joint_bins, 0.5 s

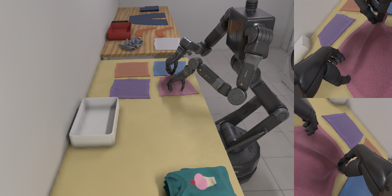R joints 28 23 -41 116 16 -86 34, 441 -82 60, 0 0 -100, 97 26 0, 0, tips 14 39 125, 22 50 126, 8 52 126, -13 47 122, -28 49 109. L joints 17 18 -33 116 9 -84 24, 425 89 31, 1 0 -100, -97 26 -1, 50, tips 15 -15 125, 21 -79 125, 4 -79 125, -13 -80 122, -27 -82 109. Torso joints 302. Base. Camera 615 1455 823, 0 -85 -53, -100 1 -3

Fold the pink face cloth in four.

128 128 128 128 128 128 128 0 128 128 128 128 128 128 128 128 128 128 128 128 128 128 128 124 129 127 124 126 136 128 132 128 128 128 128 128 128 128 128 128 128 128 128 128 128 128 128 128 128 128
